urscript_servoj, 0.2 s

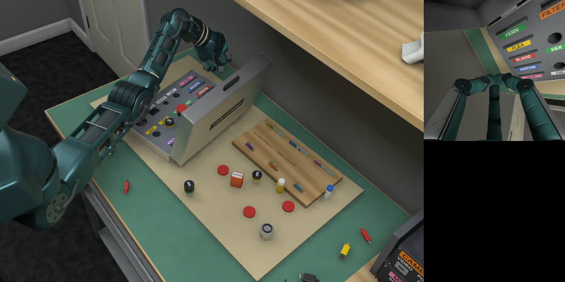R joints -32 79 36 -42 -80 -100, 725 309 1035, 40 20 -89, -68 72 -15, 0, tips 0 -7 152, 6 4 152, -8 5 152. Torso joints 547. Base. Camera 92 -593 1900, 38 55 -75, 83 -55 1
servoj([-0.5557, 1.3820, 0.6288, -0.7285, -1.3954, -1.7470])
rq_move(255)
set_thumb([0.000, -0.007, 0.152])
set_index([0.006, 0.004, 0.152])
set_middle([-0.008, 0.005, 0.152])
set_torso([0.547])
set_base([0.000, 0.000, 0.0000])

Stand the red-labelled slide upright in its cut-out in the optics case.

servoj([-0.5972, 1.3241, 0.6280, -0.7380, -1.2979, -1.9783])
rq_move(254)
set_thumb([0.000, 0.002, 0.147])
set_index([-0.004, -0.002, 0.145])
set_middle([0.003, -0.001, 0.145])
set_base([0.000, 0.000, 0.0002])
